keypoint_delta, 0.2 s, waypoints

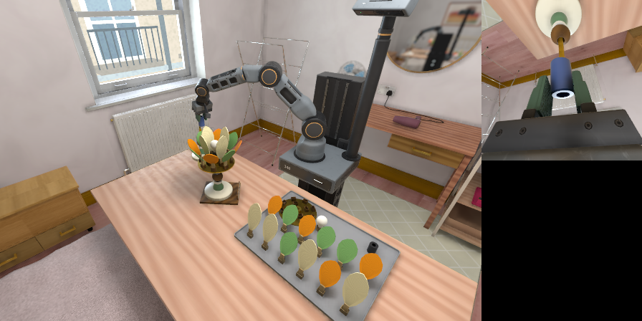R -224 504 1227, -19 94 28, -83 0 -55, 32. Base. Camera 1573, -1 54 84, 100 1 0

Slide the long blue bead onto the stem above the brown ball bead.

R490500515495500497505500503 B500500500
